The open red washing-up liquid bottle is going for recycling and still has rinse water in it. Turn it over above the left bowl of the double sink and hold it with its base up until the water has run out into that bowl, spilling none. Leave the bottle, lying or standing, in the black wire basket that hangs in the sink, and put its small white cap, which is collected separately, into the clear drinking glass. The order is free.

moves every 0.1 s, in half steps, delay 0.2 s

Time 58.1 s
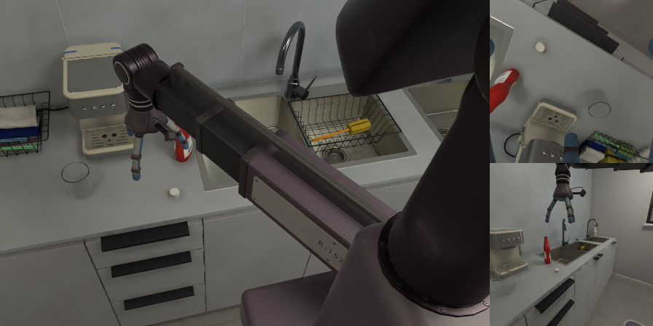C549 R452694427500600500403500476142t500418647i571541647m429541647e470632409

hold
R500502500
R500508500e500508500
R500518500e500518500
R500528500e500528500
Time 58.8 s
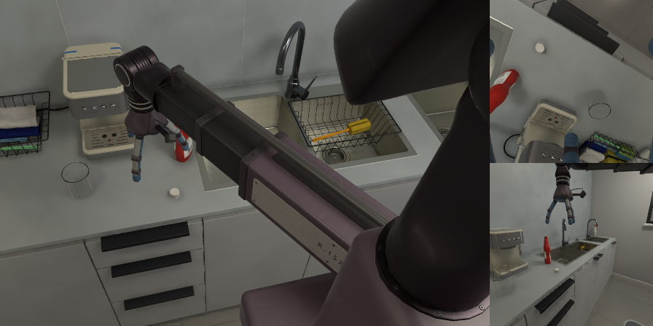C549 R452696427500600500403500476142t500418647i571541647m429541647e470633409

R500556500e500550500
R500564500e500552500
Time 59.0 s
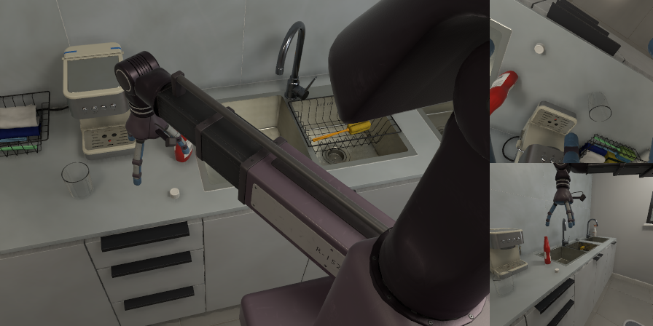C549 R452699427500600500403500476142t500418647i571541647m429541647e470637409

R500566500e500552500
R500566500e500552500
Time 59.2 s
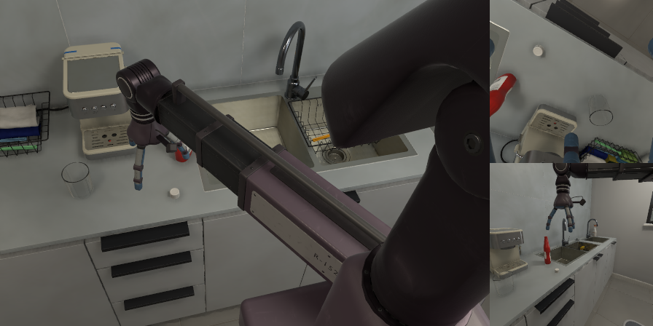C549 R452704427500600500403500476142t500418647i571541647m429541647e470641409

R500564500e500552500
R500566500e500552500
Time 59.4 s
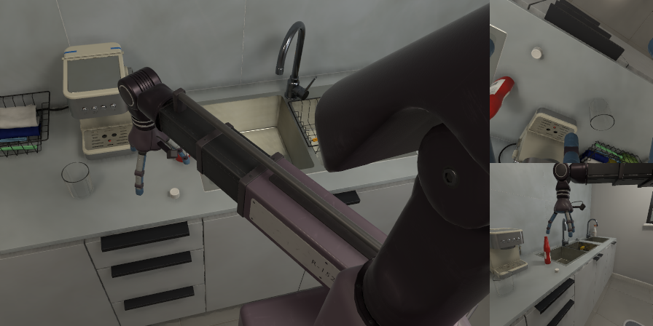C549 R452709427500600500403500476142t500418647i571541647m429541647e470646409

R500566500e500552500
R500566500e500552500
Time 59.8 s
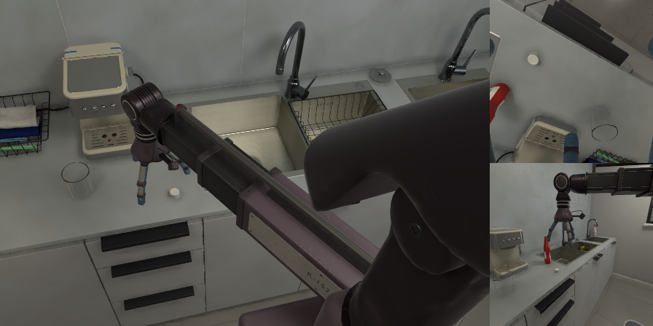C549 R452719427500600500403500476142t500418647i571541647m429541647e470656409

R500566500e500552500
R500566500e500552500
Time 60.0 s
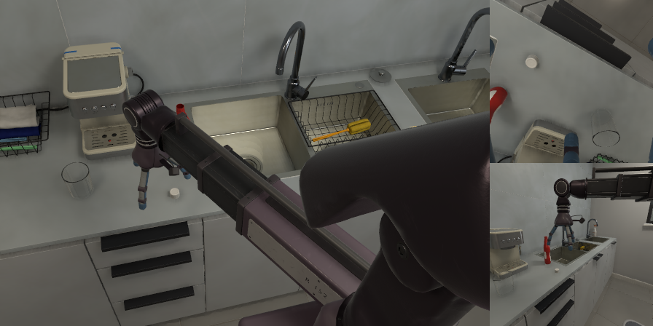C549 R452724427500600500403500476142t500418647i571541647m429541647e470661409

R500566500e500552500
R500566500e500552500
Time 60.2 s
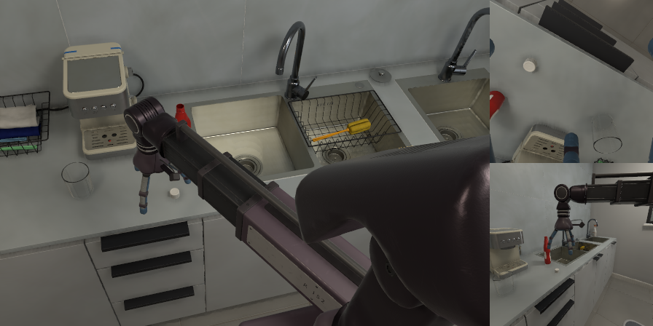C549 R452730427500600500403500476142t500418647i571541647m429541647e470669409

R500566500e500552500
R500564500e500552500
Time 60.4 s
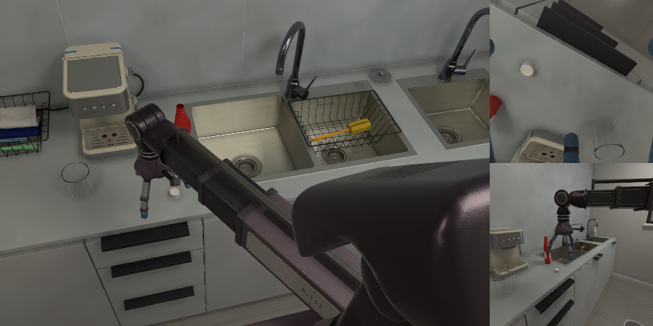C549 R452734427500600500403500476142t500418647i571541647m429541647e470671409

R500566500e500552500
R500566500e500552500
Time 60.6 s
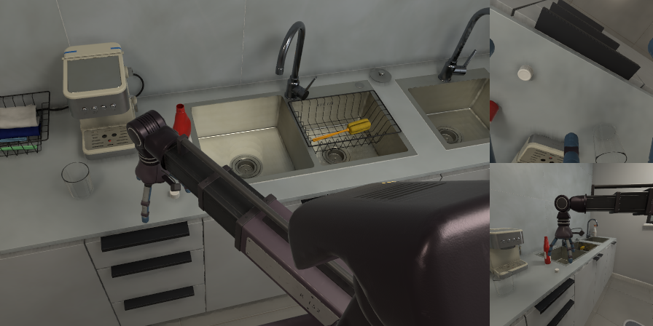C549 R452739427500600500403500476142t500418647i571541647m429541647e470676409

R500566500e500552500
R500564500e500552500
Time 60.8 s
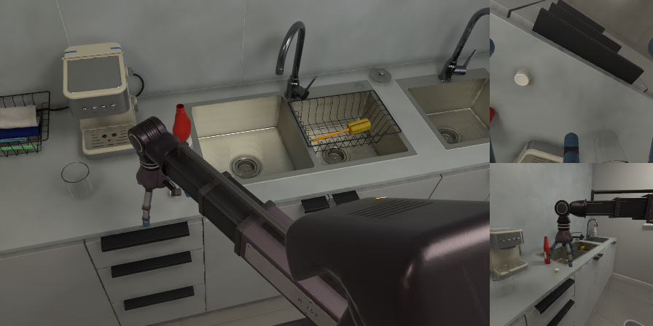C549 R452744427500600500403500476142t500418647i571541647m429541647e469681409

R500564500e500552500
R502566501e500552500
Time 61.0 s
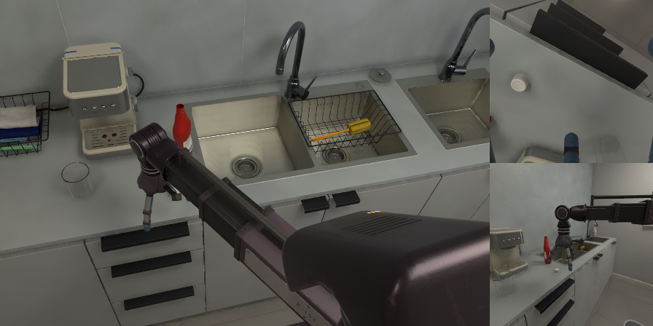C549 R452749427500600500403500476142t500418647i571541647m429541647e469686409

R502566501e500552500
R500562500e500552500
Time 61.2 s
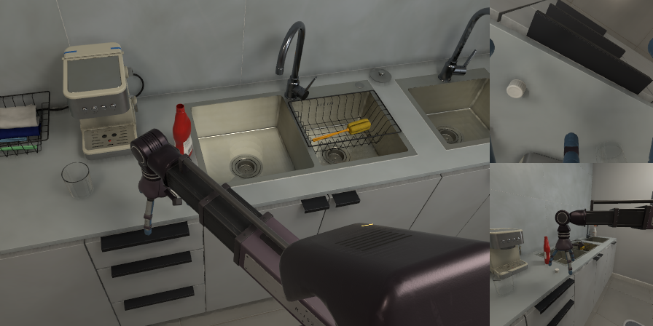C549 R452755427500600500403500476142t500418647i571541647m429541647e469694409

R500554500e500552500
R500544500e500544500
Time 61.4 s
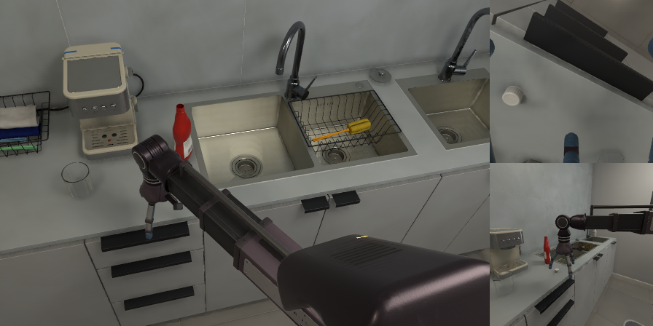C549 R452759427500600500403500476142t500418647i571541647m429541647e470696409

R500530500e500530500
R500514500e500514500
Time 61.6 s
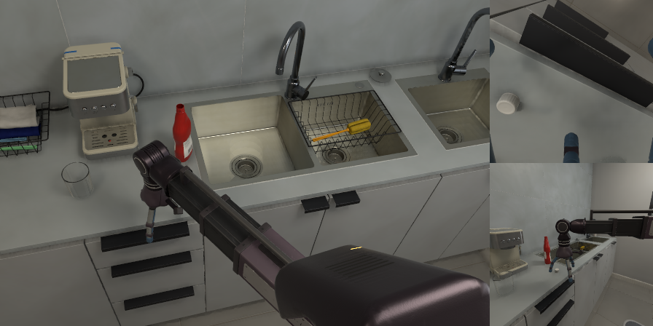C549 R452765427500600500403500476142t500418647i571541647m429541647e470703409

hold
hold
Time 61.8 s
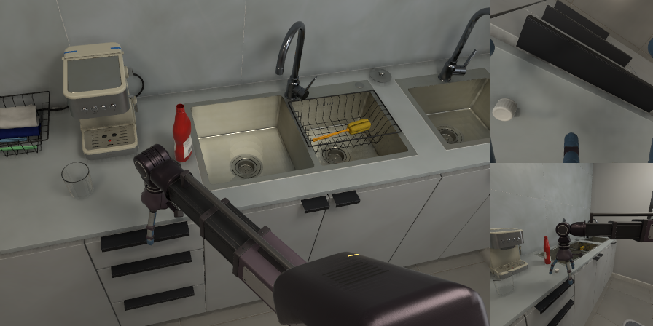C549 R452766427500600500403500476142t500418647i571541647m429541647e470705409

hold
R503500513500512500500t500505500i495497500m505497500
R506500526500528500500t500511500i491495500m509495500
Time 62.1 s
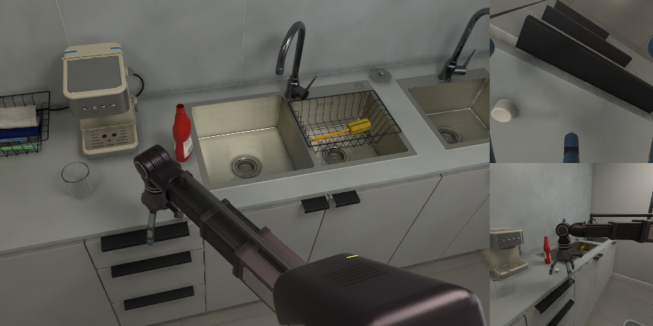C549 R452767427500600500403500476142t500418647i571541647m429541647e470705409

R508500548500550500500t500511500i490494500m510494500
R510500563500568500500t500509499i491495499m509495499
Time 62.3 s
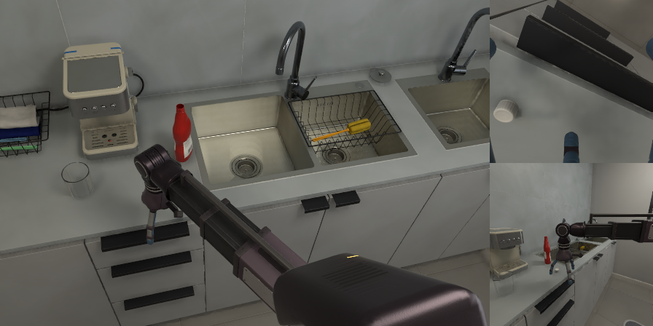C549 R453767428500600500402500480140t500421647i568539647m432539647e470705409

R514500574500580500500t500507500i491495500m509495500
R515500576500584500500t500505500i490494500m510495500
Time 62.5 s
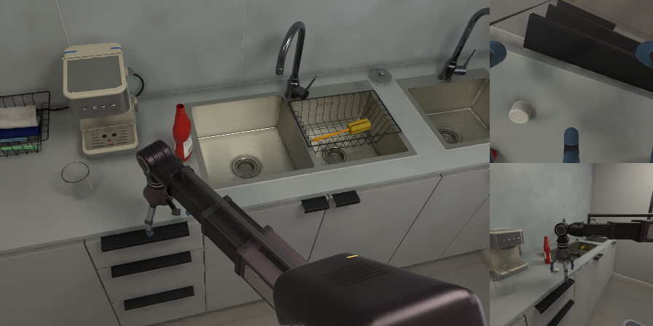C549 R454767434500600500400500503122t500431647i559534647m441534647e470705416

R515500576500586500500t500506500i490494500m510494500
R516500574500584500500t500507500i490494500m510494500
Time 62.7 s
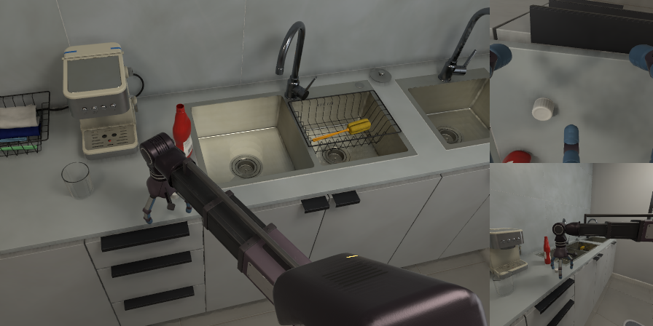C549 R455767441500600500404500529111t500435647i554531647m446531647e471705422

R513500568500576500500t500508500i490494500m510494500
R512500557500564500500t500508500i490494500m510494500
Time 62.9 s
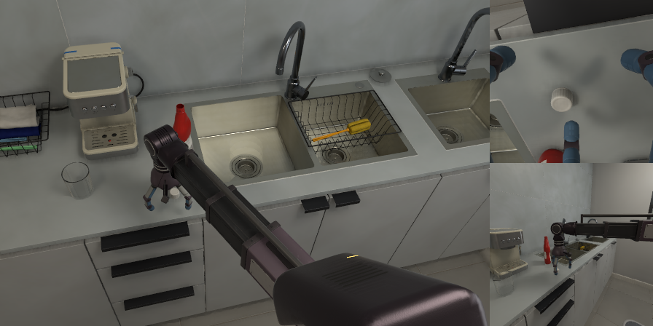C549 R456767446500600500413500548101t500437647i549528647m451528647e471705425

R507500543500546500500t500508500i496498500m504498500
R506500531502532501500t500508500i496498500m504497500
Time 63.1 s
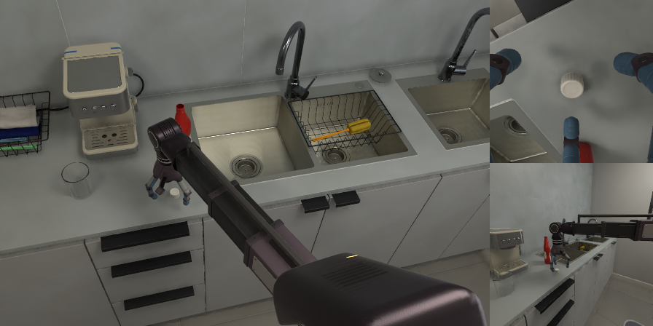C549 R458767454500600499430500571086t500444647i542524647m458524647e473705434

R504500516502518499500t500509500
Rt500500499m502499500
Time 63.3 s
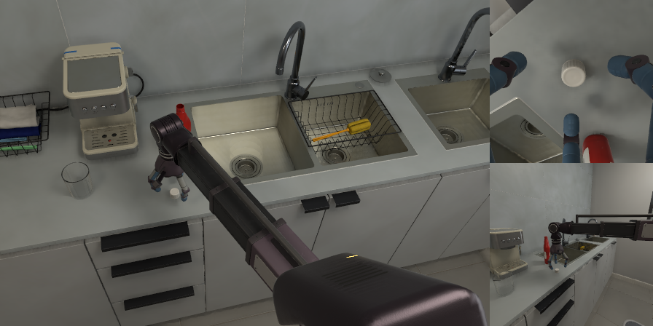C549 R458767456500600499437500578080t500448647i540523647m460523647e473705436

R500500500t500508499i487493498m513493498
Rt500502500i499499500m501500500
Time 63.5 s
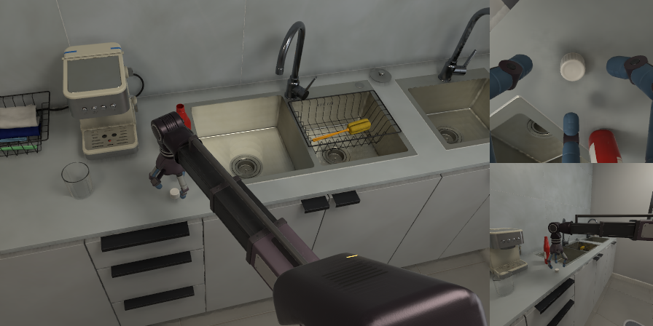C549 R458767458500600500442500581074t500453647i538522647m462522647e473705437

Rt500507500i494496499m506497499
Rt500501501i505503501m495503501
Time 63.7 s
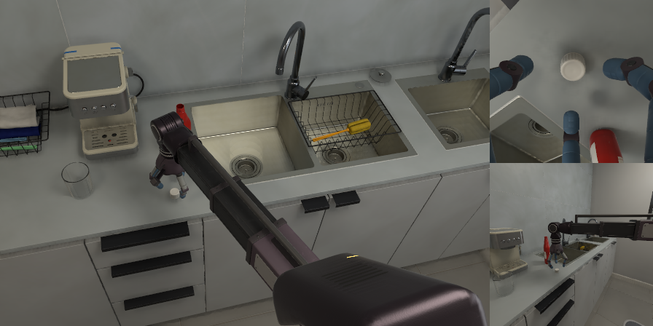C549 R458767458500600500442500581065t500455646i533519646m467519646e473705437

R500510500m496502500e501510502
R500528500t500499500e501528502
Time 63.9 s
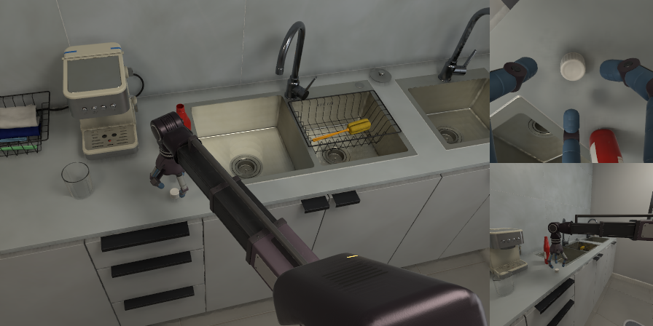C549 R458767458500600500441500581063t500458646i533519646m467519646e473705437

R500544500i502501500e501544502
R500550500e501550502
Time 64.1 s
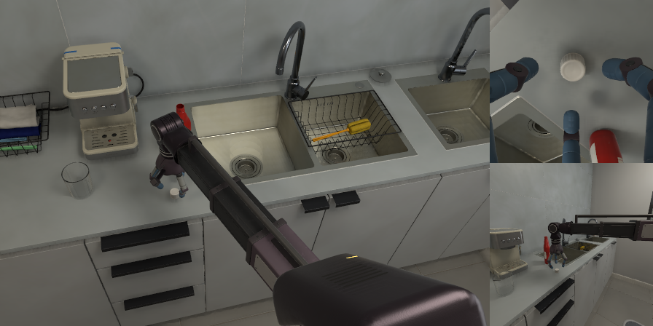C549 R458768458500600500441500581068t500457647i536521647m464521647e473706437

R500544500e501544502
R500528500e501528502
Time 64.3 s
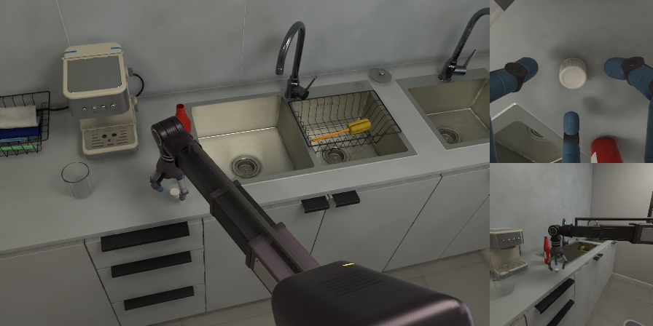C549 R458772458500600500441500581069t500457647i537521647m463521646e473709437

hold
hold
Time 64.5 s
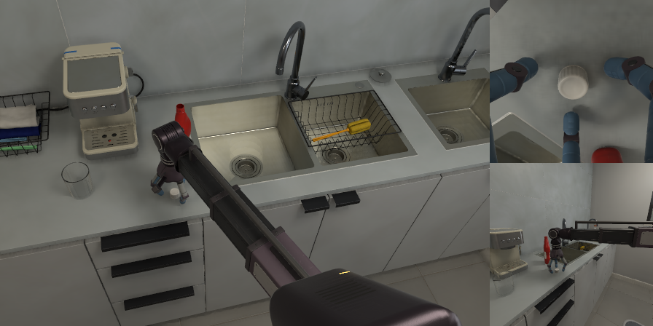C549 R458776458500600500441500581070t500457646i537521647m463521646e473714437

hold
hold
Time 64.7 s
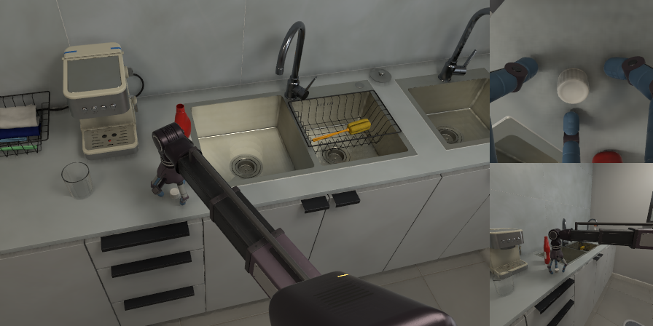C549 R458777458500600500441500581070t500457646i537521647m463521646e473715437

Rt500501500i499499500m501500500
Rt500507500i494496500m506497500
Rt500512500i489494500m510494500
Rt500512500i489494500m510494500
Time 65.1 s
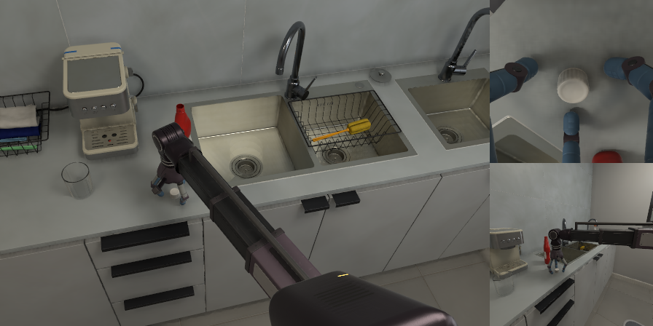C549 R458777458500600500441500581069t500457646i536521647m463521646e473715437

Rt500512500i489494500m510494500
Rt500511500i490494500m510494500
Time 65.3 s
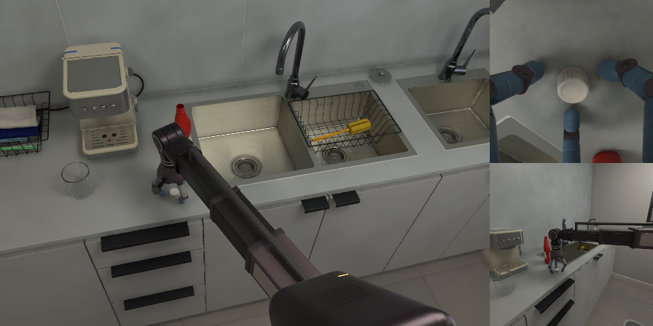C549 R458777458500600500441500581053t500466647i530517647m469518647e473715437

Rt500505500i495497500m506497500
Rt500504500i496498499m504497500
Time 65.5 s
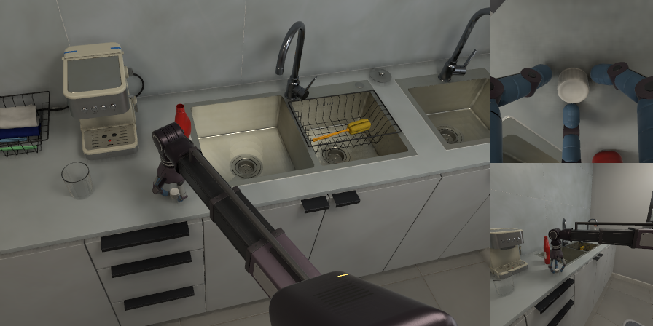C549 R458777458500600500441500581036t500475647i522513647m476514647e473715437

Rt500504499i494497498m504497499
Rt500501500i499499500m501500500
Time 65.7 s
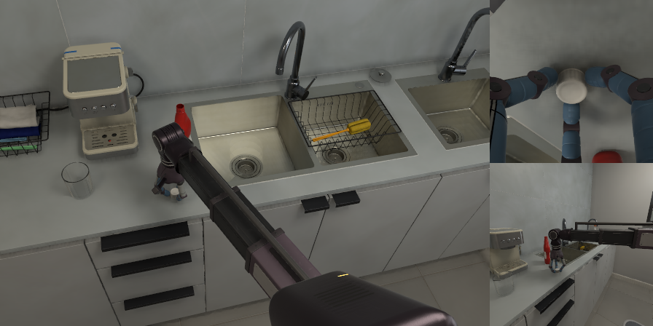C549 R458777458500600500441500581031t500477647i520512647m479512647e473715437

Rt500503499i496498498m504498498
Rt500508497i490494495m511494495
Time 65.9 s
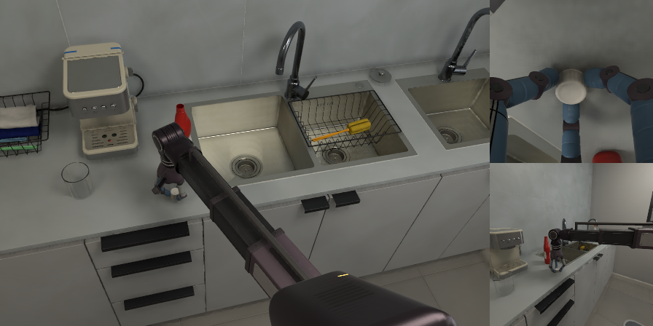C549 R458777458500600500441500581028t500478646i518511646m480511646e473715437

Rt500513494i484491491m516491492
Rt500512495i486492493m514492493
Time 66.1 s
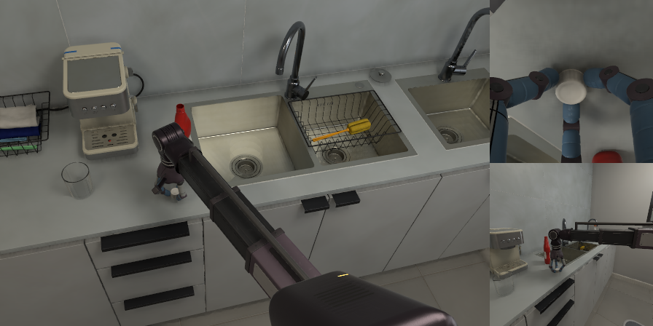C549 R458777458500600500441500581026t500479646i518510646m481511646e473715437

Rt500511496m513492494
Rt500510496i487492494
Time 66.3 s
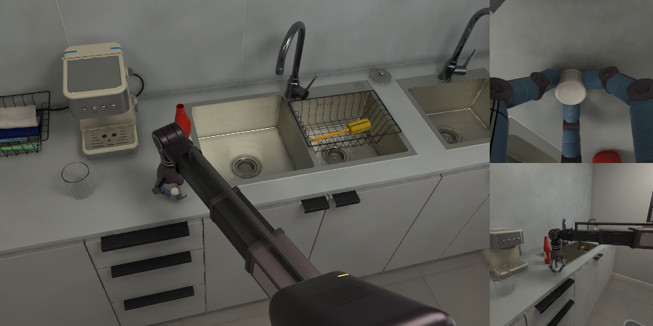C549 R458777458500600500441500581025t500480646i517510646m482510646e473715437

hold
Rt500509496i489493495m512493495
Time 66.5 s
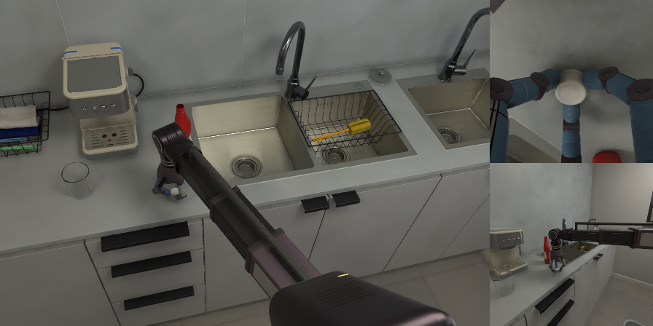C549 R458777458500600500441500581025t500480646i517510646m482510646e473715437

Rt500508496i490493495m510494495
R500494500t500508497i491494496
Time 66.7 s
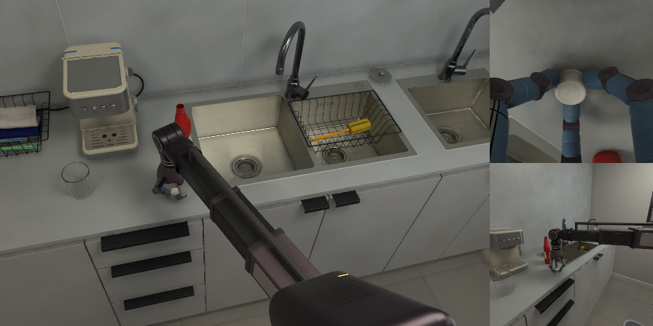C549 R458777458500600500441500581025t500479646i517510646m482510646e473715437

R500482500t500507497m509495496e501482502
R500464500t500508496i490494495m510494495e501466502
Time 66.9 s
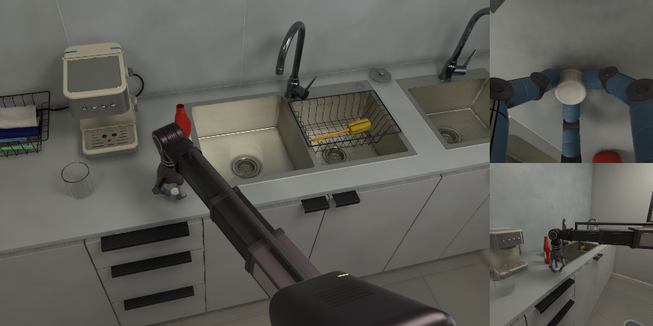C549 R458777458500600500441500581025t500479646i517510646m482510646e473715437

R500448500e501454502
R500436500t500509496e501448502
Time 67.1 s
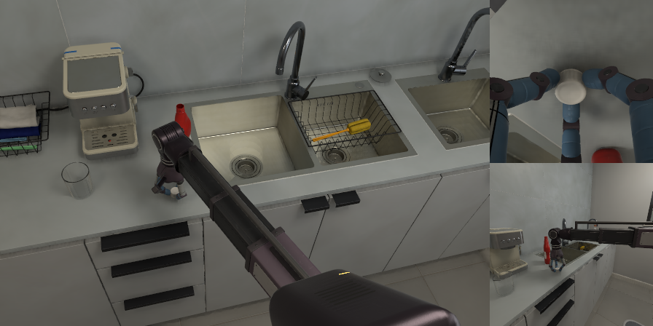C549 R458774458500600500441500581025t500479646i518510646m482510646e473712437

R500434500t500510496i488493494m511493494e501448502
R500434500t500512495i486491493m514492493e501448502
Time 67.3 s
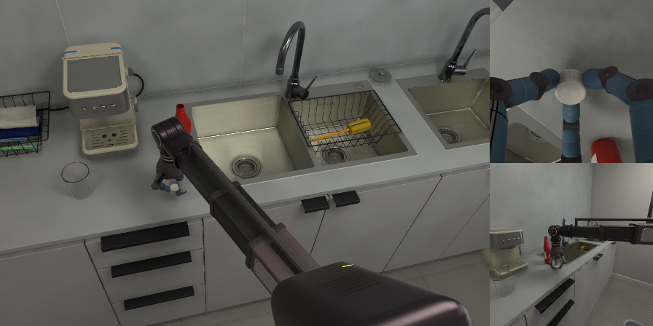C549 R458770458500600500441500581025t500479646i517510646m482510646e473710437

R500436500i485491492m514491493e501448502
R500434500e501448502
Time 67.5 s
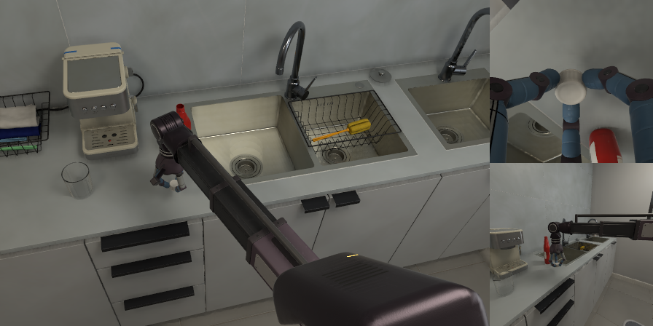C549 R458765458500600500441500581025t500479646i517510646m482510646e473705437

R500434500e501448502
R500440500i486491493m514492493e501448502
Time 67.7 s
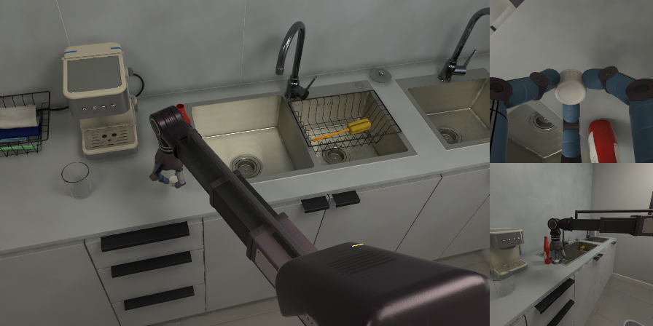C549 R458759458500600500441500581025t500479646i517510646m482510646e473697437

R500450500e501450502
R500468500
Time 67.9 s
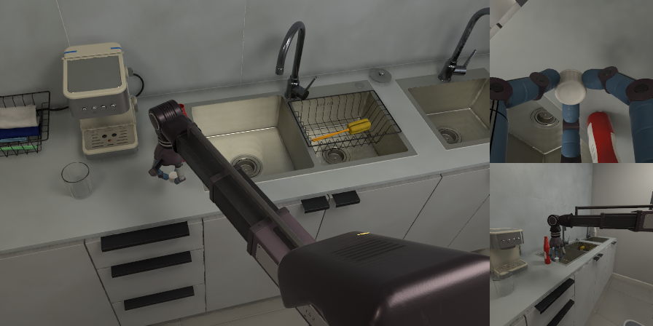C549 R458755458500600500441500581025t500479646i517510646m482510646e473695437

hold
hold
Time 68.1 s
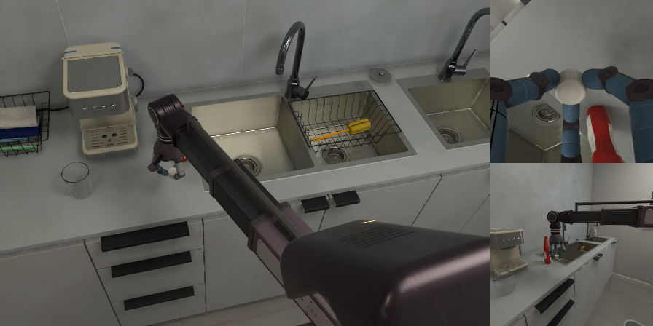C549 R458750458500600500441500581025t500479646i517510646m482510646e473690437

hold
hold
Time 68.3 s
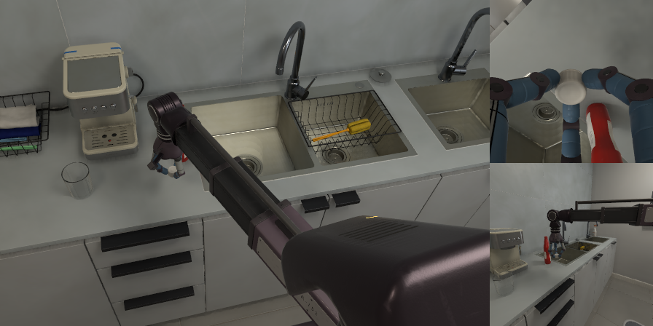C549 R458750458500600500441500581025t500479646i517510646m482510646e473688437

R481500501499508502500
R458500501499516502500
R425500503500532500500
